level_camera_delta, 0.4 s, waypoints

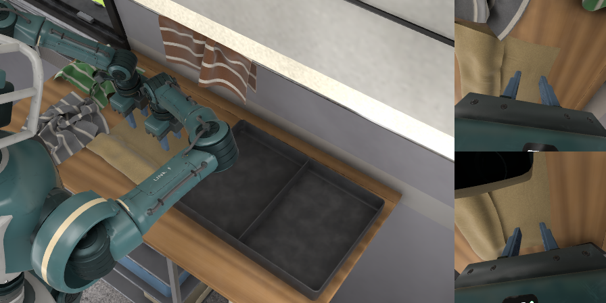R -145 1247 1054, 5 100 8, 61 -9 79, 38. L -238 1243 1129, 6 99 8, 60 -10 79, 38. Base. Camera 1290, 0 78 63, 100 0 0

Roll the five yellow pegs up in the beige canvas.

R472485464496500504521 L472487463495500503521 B500500500
